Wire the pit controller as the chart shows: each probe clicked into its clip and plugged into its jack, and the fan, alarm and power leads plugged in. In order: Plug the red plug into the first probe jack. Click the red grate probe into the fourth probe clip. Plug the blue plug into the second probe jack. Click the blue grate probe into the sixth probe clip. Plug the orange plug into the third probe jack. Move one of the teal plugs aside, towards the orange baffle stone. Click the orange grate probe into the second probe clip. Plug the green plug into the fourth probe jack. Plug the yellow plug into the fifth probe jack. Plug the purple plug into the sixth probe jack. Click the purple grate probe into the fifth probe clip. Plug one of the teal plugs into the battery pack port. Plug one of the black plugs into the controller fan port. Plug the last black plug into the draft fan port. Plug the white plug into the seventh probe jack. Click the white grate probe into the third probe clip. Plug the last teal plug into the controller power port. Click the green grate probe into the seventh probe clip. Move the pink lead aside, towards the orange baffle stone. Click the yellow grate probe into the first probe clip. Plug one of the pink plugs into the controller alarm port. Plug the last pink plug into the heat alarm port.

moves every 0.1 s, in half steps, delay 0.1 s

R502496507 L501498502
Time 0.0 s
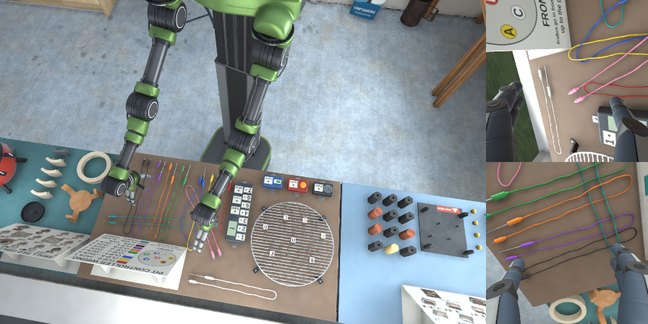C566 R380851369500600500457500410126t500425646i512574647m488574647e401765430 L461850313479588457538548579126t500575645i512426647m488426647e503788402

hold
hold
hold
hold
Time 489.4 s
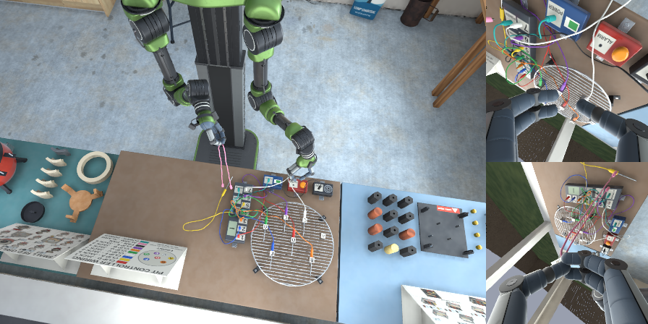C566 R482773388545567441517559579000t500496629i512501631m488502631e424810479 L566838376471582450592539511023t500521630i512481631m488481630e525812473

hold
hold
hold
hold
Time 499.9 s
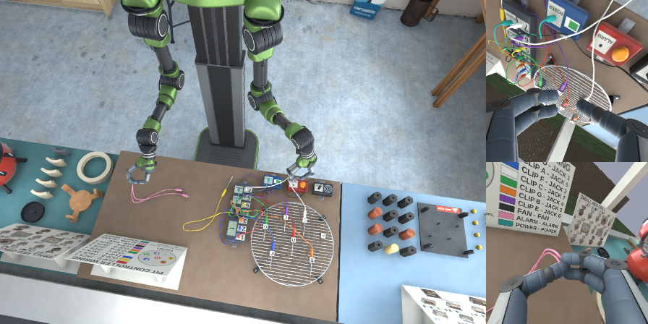C566 R371843374437540434425446539000t500496629i512501631m488501631e415812501 L566838376471582450592539511023t500521630i512481631m488481630e525812473

R467538485498532460500
R467538485500532461500
R467538485500532461500
R465538485500534461500
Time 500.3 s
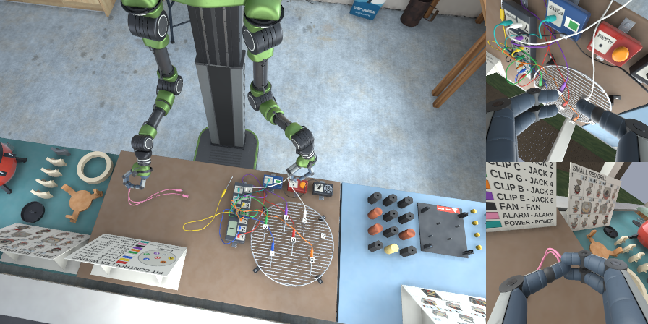C566 R366850371436554445423464553000t500496629i512501631m488501631e413812494 L566838376471582450592539511023t500521630i512481631m488481630e525812473

R467538485500534461500
R467538485500534461500
R467538485502534461500
R467538485501534463500
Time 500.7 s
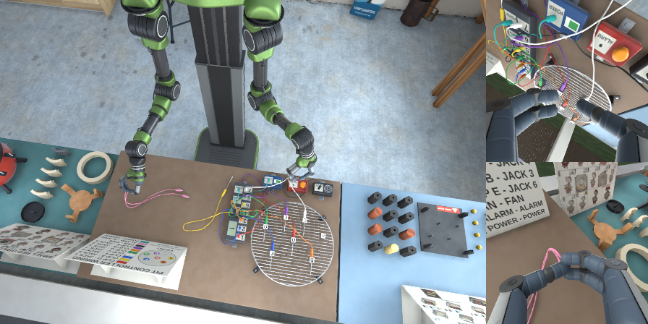C566 R361857369441568457428480567000t500496629i512501631m488501631e410812486 L566838376471582450592539511023t500521630i512481631m488481630e525812473

R467536485501534463500
R469536486501534463500
R467534485504534462500
R468536488504534462500
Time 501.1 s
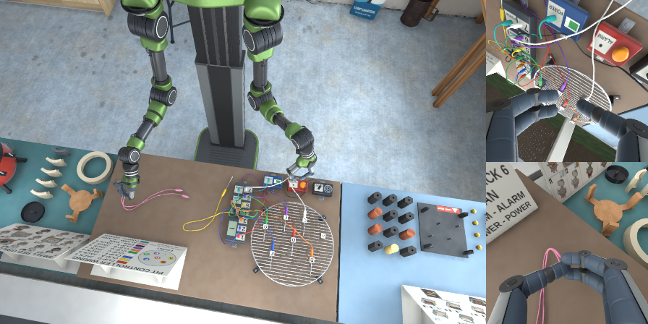C566 R355864366449580469440493579000t500496629i512501631m488501631e406811477 L565838376471582450592539511023t500521630i512481631m488481630e525812473

R468534488504534462500
R468536488506534462500
R468534488506534462500
R470534488508534463500
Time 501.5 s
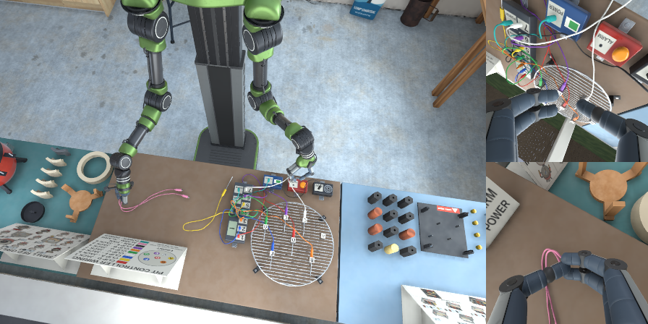C566 R351870364463590479455502589000t500496629i512501631m488501631e401808469 L565838376471582450592539511023t500521630i512481631m488481630e525812473

R472534489509532463500
R472534489509534463500
R473534491511534464500
R475534492511534466500
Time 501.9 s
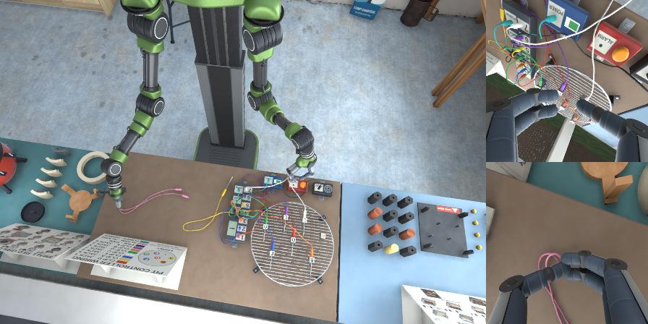C566 R347876362477597488471505596000t500496629i512501631m488501631e394803459 L565838376471582450592539511023t500521630i512481631m488481630e525812473

R479532493512532470500
R485526496510526476500
R488516499506520483500
R494508500
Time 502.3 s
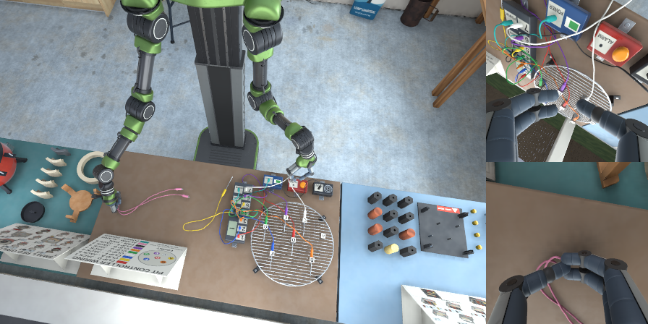C566 R343882360496600498492501600000t500496629i512501631m488501631e386796448 L565838376471582450592539511023t500521630i512481631m488481630e525812473

R498502501501506496500
hold
R501498502
hold
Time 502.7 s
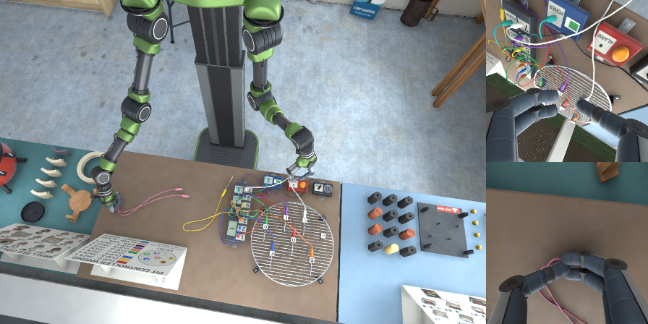C566 R342883360500600500497500600000t500496629i512501631m488501631e383794446 L565838376471582450592539511023t500521630i512481631m488481630e525812473

hold
hold
hold
R504498501
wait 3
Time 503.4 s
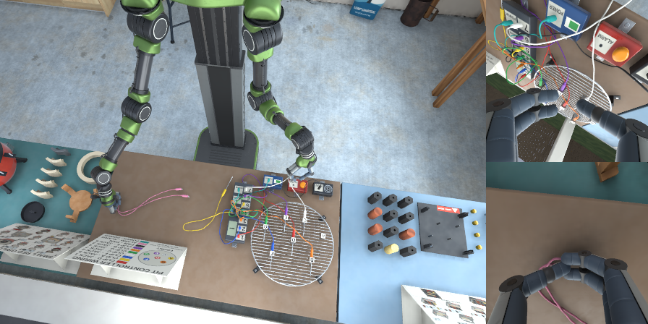C566 R342883360500600500497500600000t500496629i512501631m488501631e384794446 L565838376471582450592539511023t500521630i512481631m488481630e525812473

hold
Rt500510492i500492494m500492494
Rt500500497i500502498m500503498
Rt500488500i500512499m500514500
Rt500485501i500517500m500514500
Rt500485502i500516501m500513501
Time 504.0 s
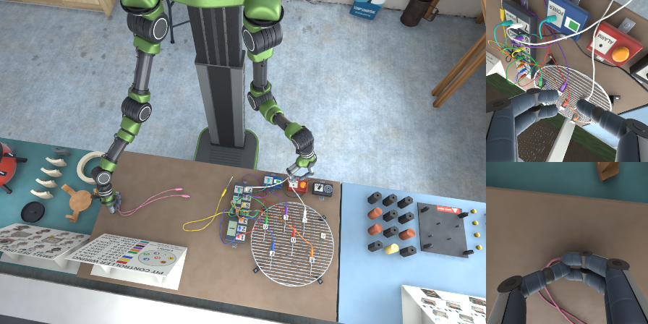C566 R342883360500600500497500600000t500494627i512504630m488504630e384794446 L565838376471582450592539511023t500521630i512481631m488481630e525812473

Rt500492501i500510501m500509501
hold
Rm500503500
hold
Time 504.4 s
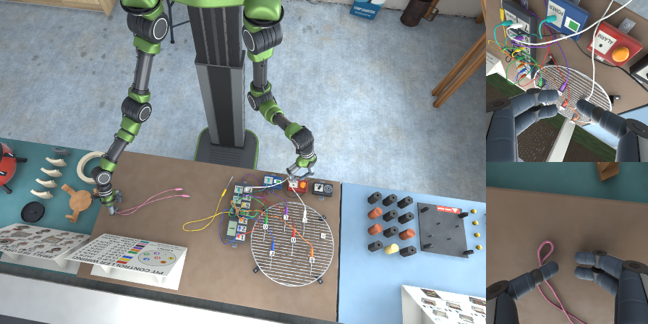C566 R342883360500600500497500600021t500480629i512519631m488518631e384794446 L565838376471582450592539511023t500521630i512481631m488481630e525812473

hold
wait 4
R500472502 L480496505496486509500
R503440503500498498500 L454490511490470522500
R511398513497488489500 L417482518484448537500
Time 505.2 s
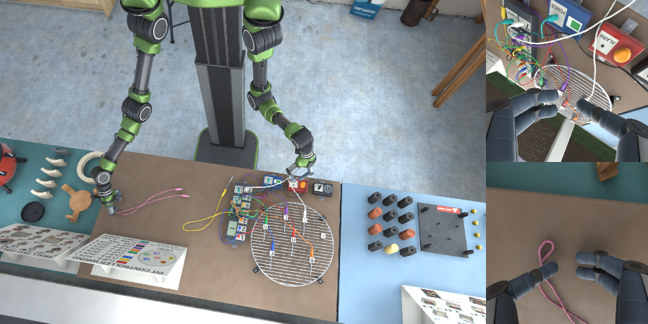C566 R342882360500600500497500600022t500480629i512519631m488519631e384794446 L564838376471581449590541513023t500521630i512481631m488481630e524812473

R524368527495474478500 L389476523481434551500
R539352541492454465500 L369472526483426558500
R551346550490438458500 L363470529486424562500
R554348553485422453500 L360468530492426562500
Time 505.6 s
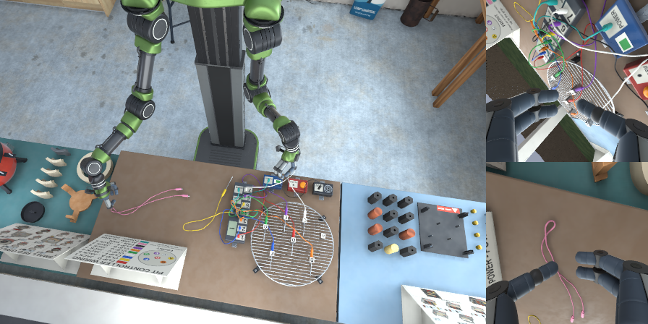C566 R347861364512599498482504598022t500480629i512519631m488519631e386799453 L546834378473567431567564537023t500521630i512481631m488481630e519812484

R553358553483414454500 L360468530499428562500
R540382543483422461500 L363468533505434559500
R526412534487440470500 L372470533511442554500
R515446520492462482500 L397476529511456544500
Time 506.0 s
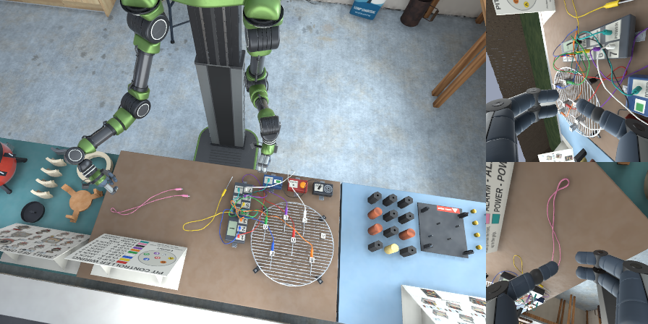C566 R355840372535594500445520581022t500480629i512519631m488519631e381797453 L524828382483559421524580554023t500521630i512481631m488481630e519810497

L426482524510470532500
L459488516508482518500
hold
L495498503501498504500
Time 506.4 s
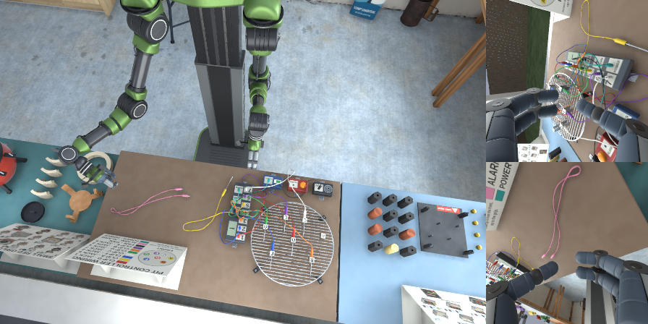C566 R356836373540592503437525574022t500480629i512519631m488519631e378795451 L513826385487560421501580561023t500521630i512481631m488481630e523810499

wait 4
L501498502
hold
L503498503
hold
hold
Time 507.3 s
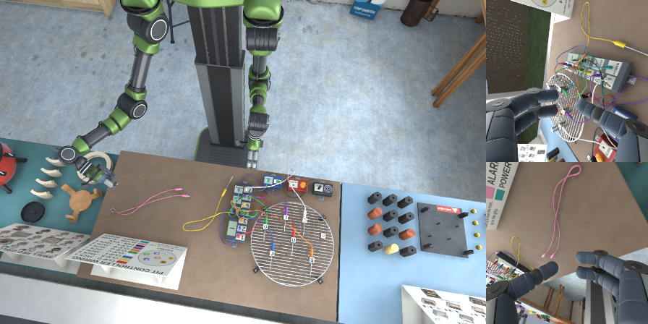C566 R356835373540591503437525574022t500480629i512519631m488519631e378795451 L512826385487560421499579561023t500521630i512481631m488481630e523810499

hold
hold
R501498502 B506500500
B517500500
B530500500
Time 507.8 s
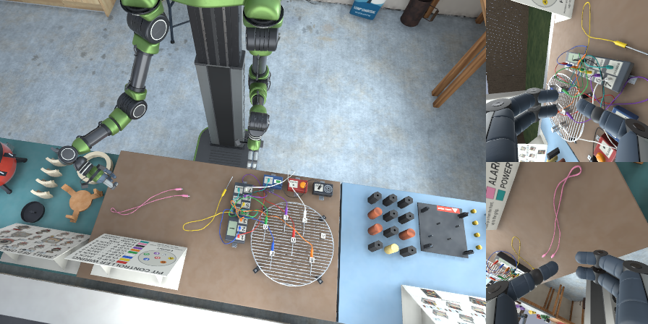C566 R356835373540592503437525574022t500480629i512519631m488519631e378795450 L512825385487560421499579561023t500521630i512481631m488481630e523810498

B540500499
B546499499
B549499499
L500500500 B549499500
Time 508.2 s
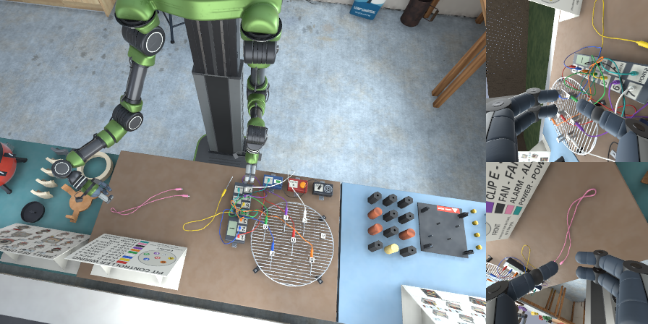C566 R353836354540592503437525574022t500480629i512519631m488519631e375795435 L509826366487560421499579561023t500521630i512481631m488481630e520810482

B545500500
B538500500
B528500499
B517500499
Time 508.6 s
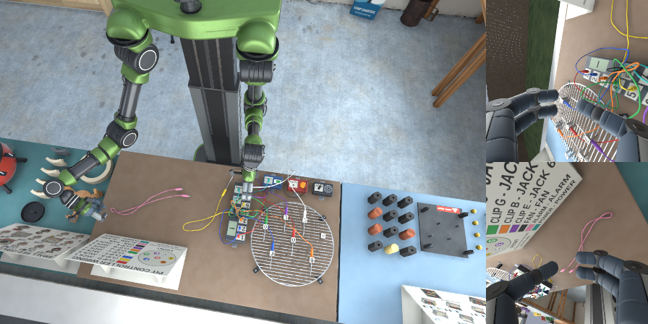C566 R350836336540592503437525574022t500480629i512519631m488519631e372795416 L506826347487561422499579561023t500521630i512481631m488481630e518810463

hold
hold
hold
hold
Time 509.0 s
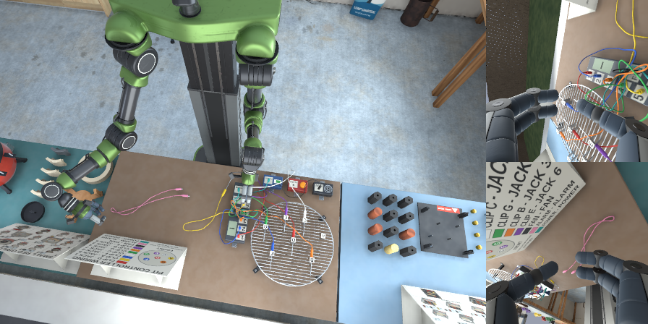C566 R350835334540592503438525574022t500480629i512519631m488519631e372795412 L505825346487560421499579561023t500521630i512481631m488481630e517809459

hold
hold
hold
hold
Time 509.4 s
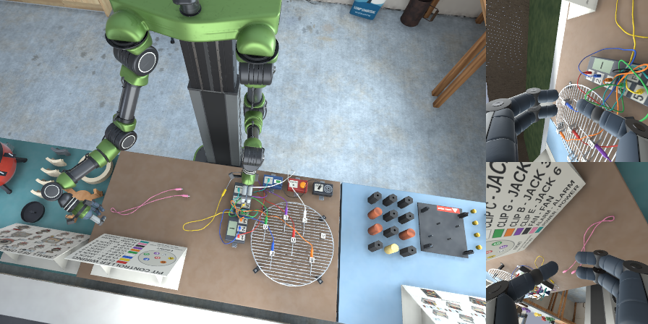C566 R350836334540591503438525574022t500480629i512519631m488519631e371795412 L505826345487560421499579561023t500521630i512481631m488481630e517810459

hold
hold
R501506502e499506498 L501506502e499508496
R502522500e499522498 L502524500e499524496
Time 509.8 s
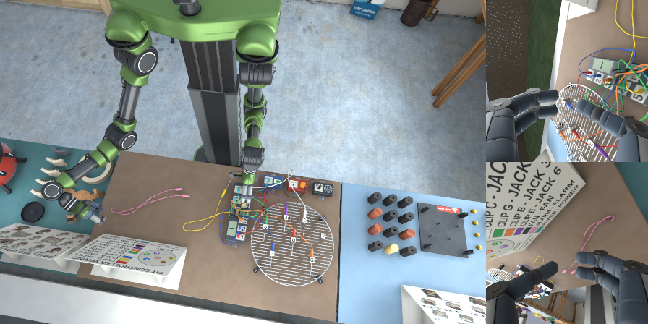C566 R350835334540592503438525574022t500480629i512519631m488519631e372795412 L505825346487560421499579561023t500521630i512481631m488481630e517810459

R502540499e499538498 L500542498e501542496
R502552500e500550498 L502554500e500552498
R502552500e499554498 L501554502e500556498
R501544502e499548498 L501544502e500550498
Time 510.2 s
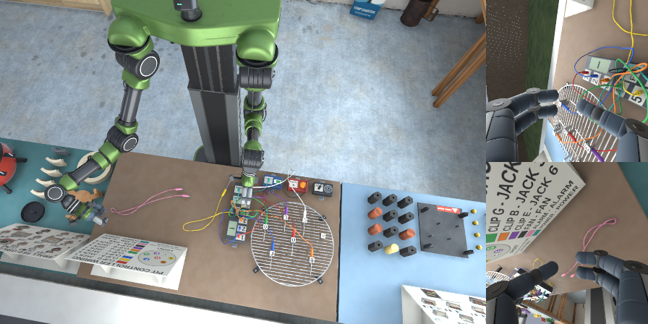C566 R350841334540591503438525574022t500480629i512519631m488519631e372800412 L505831345487560421499579561023t500521630i512481631m488481630e517815459

L501526502
hold
hold
hold
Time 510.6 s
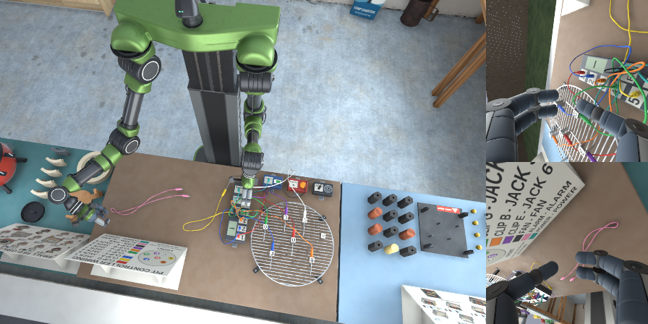C566 R350847334540592503438525574022t500480629i512519631m488519631e372806412 L505837345487560421499579561023t500521630i512481631m488481630e517821459

hold
L484512514508490508500
L461524529516476517500
L429544550530460526500
L409560565540446531500
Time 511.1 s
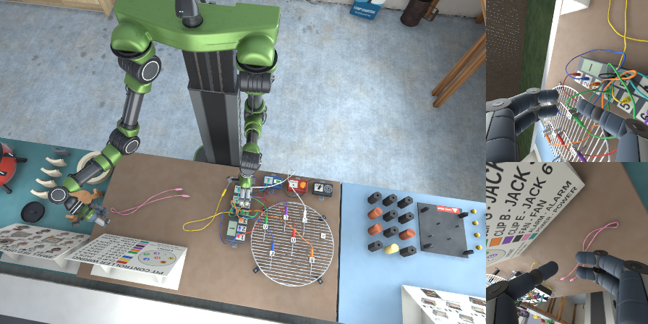C566 R350847334540592503438525574022t500480629i512519631m488519631e372806412 L501839348489564424491576564023t500521630i512481631m488481630e518821459

L398576577548438529500
L396586583556434525500
L404598583561428520500
L417604580564422514500
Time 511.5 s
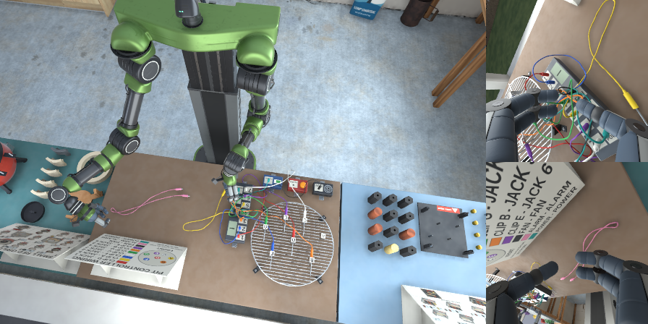C566 R350847334540592503438525574022t500480629i512519631m488519631e372806412 L485851359502581441456554572023t500521630i512481631m488481630e523821457

L442606572567416513500
L466600561563414512500
L487578544551424509500
L498554531537442508500
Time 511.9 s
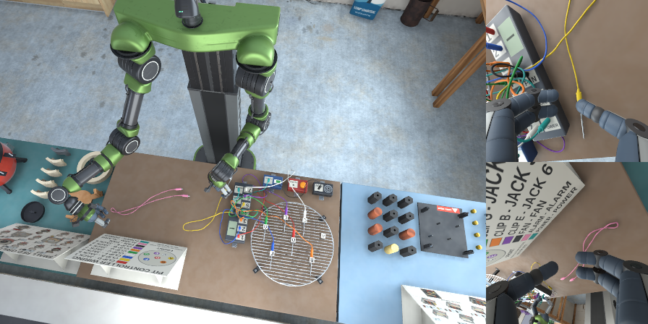C566 R350847334540592503438525574022t500480629i512519631m488519631e372806412 L476869371515596476423526558023t500521630i512481631m488481630e523822450

L504528517521466505500
hold
L503504503504494501500
hold
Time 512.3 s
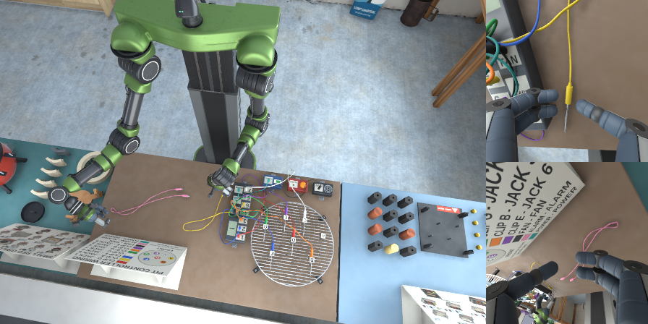C566 R350847334540592503438525574022t500480629i512519631m488519631e372806412 L476874374516598492412518544023t500521630i512481631m488481630e521822448

hold
hold
L501506502
L503514503
L503526503
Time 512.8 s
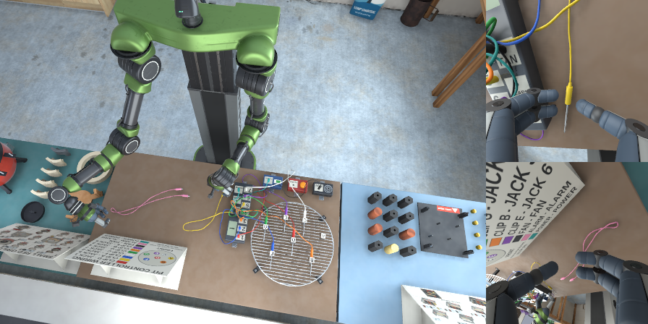C566 R350847334540591503438525574022t500480629i512519631m488519631e372806412 L476874374516598492412518543023t500521630i512481631m488481630e521822448

L503534503
L503540503
L503542503500500502500
L501538502
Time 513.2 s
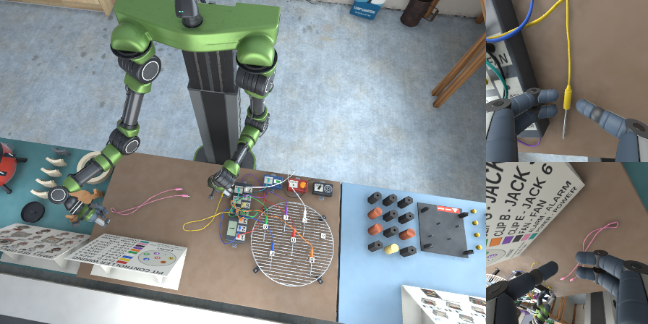C566 R350847334540592503438525574022t500480629i512519631m488519631e372806412 L477879374516598492412518543023t500521630i512481631m488481630e521822448

L501532502
L501528502
L503524503
L503518503
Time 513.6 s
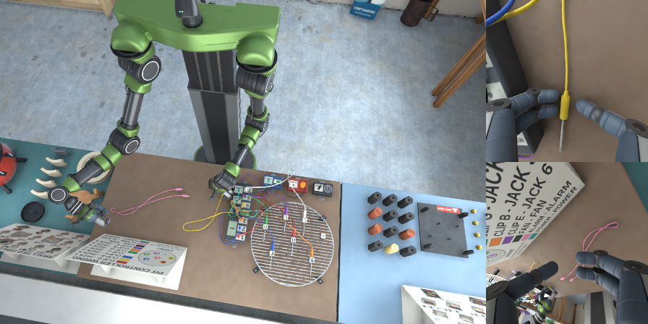C566 R350847334540592503438525574022t500480629i512519631m488519631e372806412 L477884374515599492412517543023t500521630i512481631m488481630e521822449

hold
hold
Lt500503504
Lt500504505
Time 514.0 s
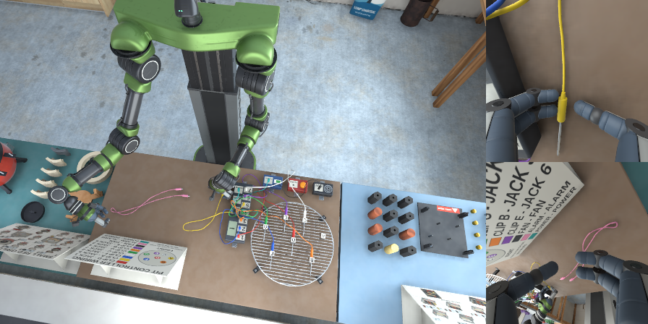C566 R349847334540591503438525574022t500480629i512519631m488519631e371806412 L476885374515599492411516543020t500518627i512481631m488481630e521822449

Lt500505505
Lt500505506
Lt500506506
L508514502t500499504i500505500m500505500
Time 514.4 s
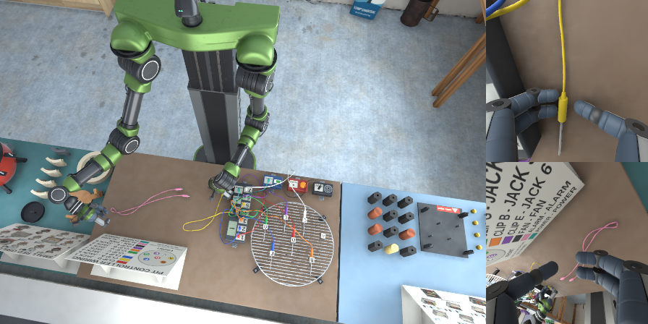C566 R349847334540591503438525574022t500480629i512519631m488519631e371806412 L476885374514599492411516543020t500518627i512481631m488481630e521822449

L508518502t500498502
L508520502t500497502i500505500m500505500
Lt500498502i500505500m500505500
Lt500499503i500505500m500505500
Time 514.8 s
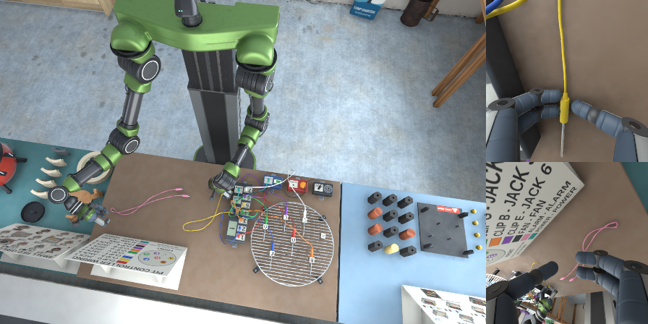C566 R349847334540591503438525574022t500480629i512519631m488519631e371806412 L476886374514599492411516543011t500513626i512485631m488485630e521822449

Lt500500504i500505500m500505500
Lt500504504i500501500m500501500
Lt500499501i500504498m500504498
Lt500495497i500508495m500508495
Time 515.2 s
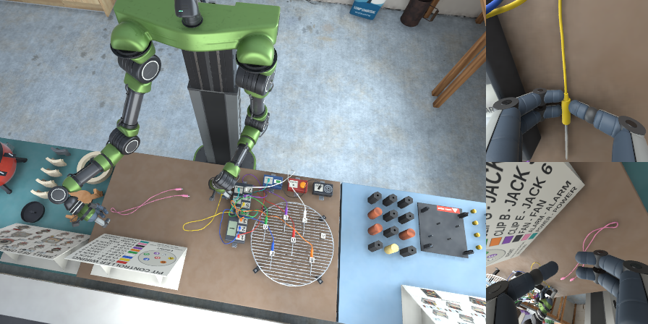C566 R350847334540591503438525574022t500480629i512519631m488519631e372806412 L476886374515599492411517543006t500511626i512488631m488487631e521822448

Lt500492496i500509494m500509494
Li500509495m500510495
Lm500509496
L505510503
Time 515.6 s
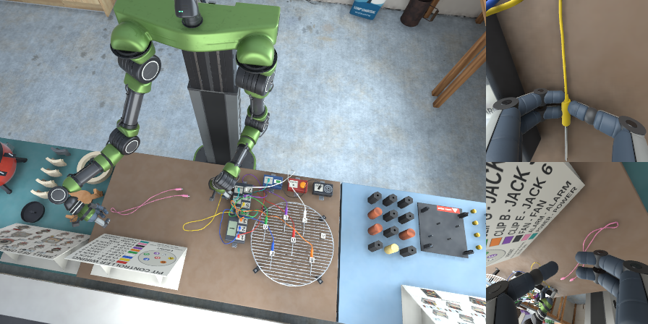C566 R350847334540591503438525574022t500480629i512519631m488519631e372806412 L476887374515599492411517543004t500510624i512489629m488488629e521822448

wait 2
L505492503
L503466503500500500500
L492428500496508501500
L474392497489520503500
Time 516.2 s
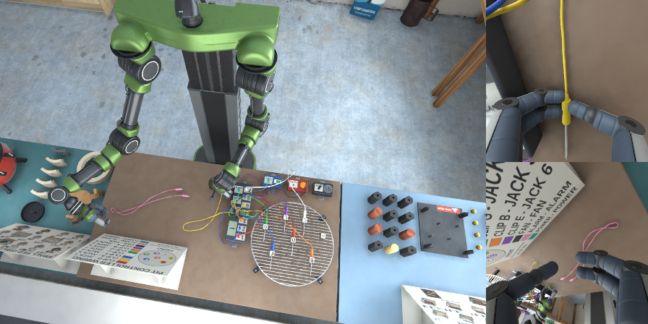C566 R350847334540591503438525574022t500480629i512519631m488519631e372806412 L477885374515599492412517543004t500510625i512489629m488489630e521822449

L462384486472544505500
L457396473455570507500
L455410458438590507500
L456414447431600505500
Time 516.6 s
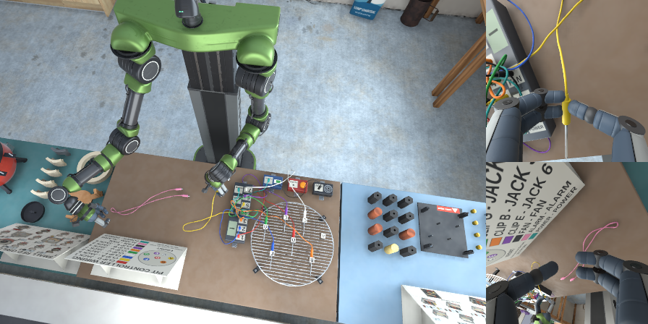C566 R350847334540591503438525574022t500480629i512519631m488519631e372806412 L470867371508596473425524562004t500510625i512489629m488489630e522822449

L457408442423602503500
L457402442419602500500
L459394444417600495500
L459390450416600491500
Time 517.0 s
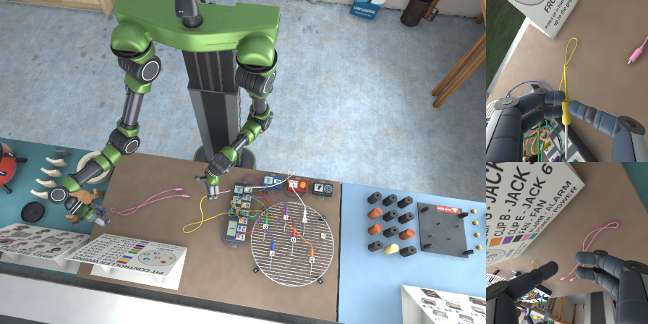C566 R350847334540591503438525574022t500480629i512519631m488519631e372806412 L463852360481576438465554577004t500510625i512489629m488489630e525822451

L463386458414596488500
L468384465411594485500
L472382474407590482500
L475380483404588479500
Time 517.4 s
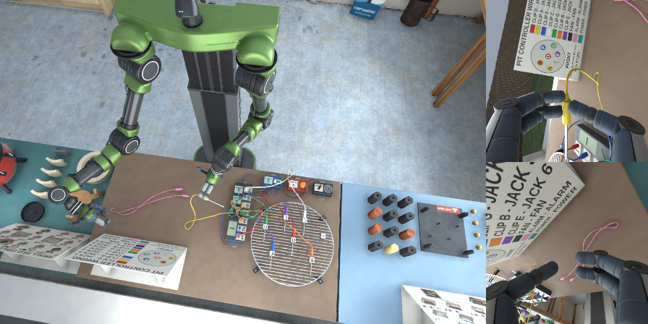C566 R350847334540591503438525574022t500480629i512519631m488519631e372806412 L456833352447545428506586550004t500510625i512490629m488489630e525821453

L484374490400582480500
L494366492395574483500
L510358492395560492500
L525352490397546500500
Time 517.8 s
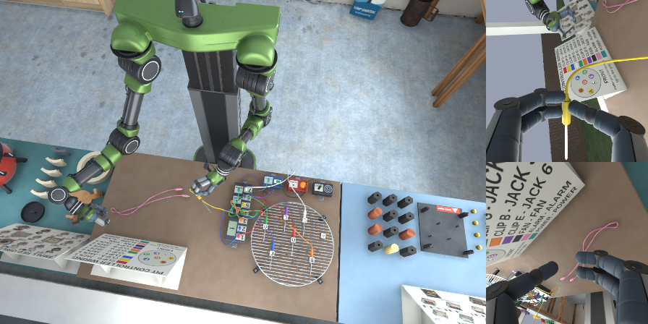C566 R350847334540591503438525574022t500480629i512519631m488519631e372806412 L452811350420515442526596490004t500510625i512490629m488489630e525821456

L545350487406526511500
L563354481418510520500
L582364478433496528500
L599374476444488531500
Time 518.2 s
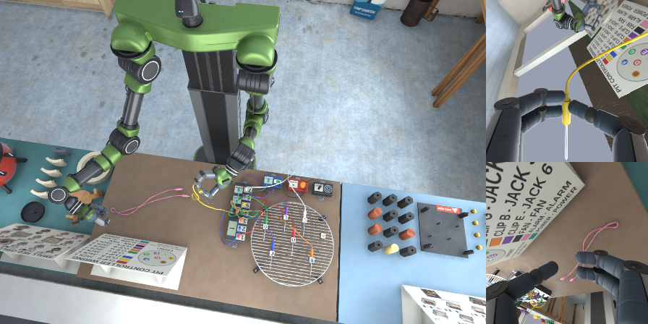C566 R350847334540591503438525574022t500480629i512519631m488519631e372806412 L459787348412485455516579441004t500510625i512490629m488489630e521821458

L616386476454480534500
L628400475463474532500
L636418477468470527500
L639434480474468522500
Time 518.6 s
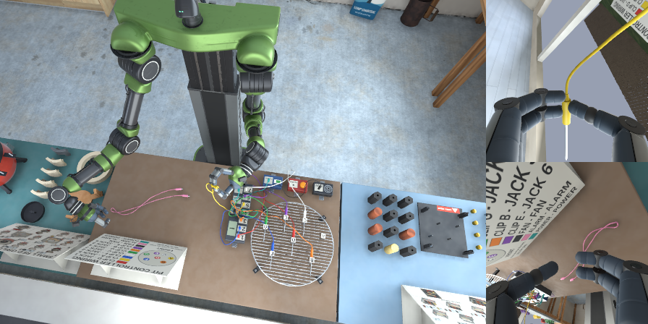C566 R350847334540591503438525574022t500480629i512519631m488519631e372806412 L477768343421460454512564424004t500510625i512490629m488489630e515821459

L622452484481470516500
L596468489487476511500
L561484495492484506500
L533494498
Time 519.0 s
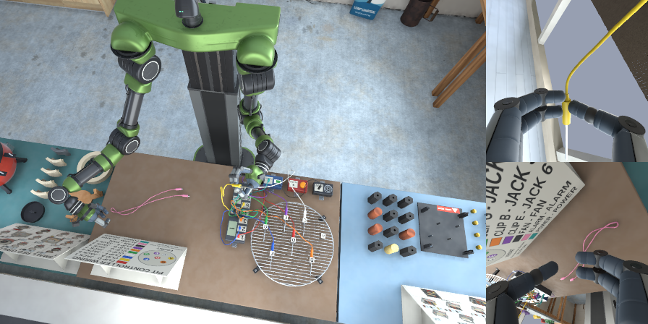C566 R350847334540591503438525574022t500480629i512519631m488519631e372806412 L496760341432449447519557420004t500510625i512490629m488489630e511821457

hold
hold
hold
hold
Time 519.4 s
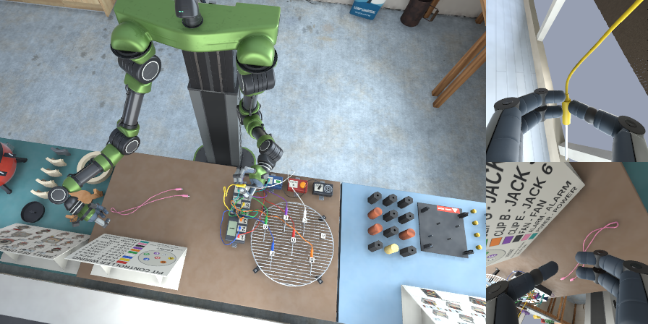C566 R350847334540592503438525574022t500480629i512519631m488519631e372806412 L498760340434447446521556420004t500510625i512490629m488489630e510821457

hold
hold
hold
hold
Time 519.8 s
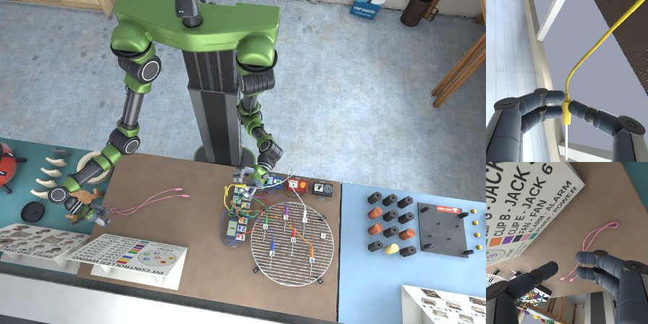C566 R350847334540592503438525574022t500480629i512519631m488519631e372806412 L498760340434447446521556420004t500510625i512490629m488489630e510821457

hold
hold
L505498503
L520496501500494500500
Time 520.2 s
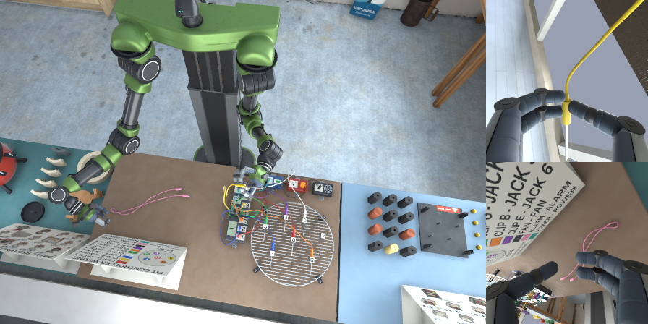C566 R350847334540592503438525574022t500480629i512519631m488519631e372806412 L498760340434447446521556420004t500510625i512490629m488489630e510821457

L542496498498488500500
L571498496497480495500
L596504496496474491500
L611512495500468485500
